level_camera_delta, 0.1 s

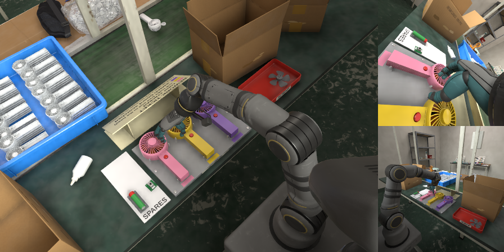R -136 843 533, -3 100 0, -96 -3 -27, 46, tips 13 10 104, 17 68 105, 4 70 105. Base. Camera 922, -8 83 56, 100 10 0

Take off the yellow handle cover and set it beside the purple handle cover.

R533504500500478498484t500508499i500495500m500498499 B500500500
